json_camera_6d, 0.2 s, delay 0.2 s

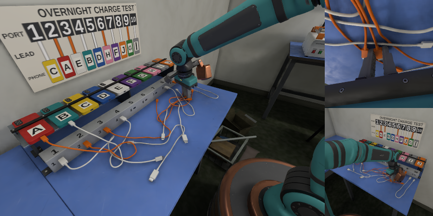R 124 -63 735, 19 72 67, -56 -48 67, 15. Camera 403, -2 -80 -59
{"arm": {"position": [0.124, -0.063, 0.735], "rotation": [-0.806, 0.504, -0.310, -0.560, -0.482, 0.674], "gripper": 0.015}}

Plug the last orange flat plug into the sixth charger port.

{"arm": {"position": [0.120, -0.119, 0.689], "rotation": [-0.602, 0.646, -0.468, -0.782, -0.361, 0.508], "gripper": 0.000}}
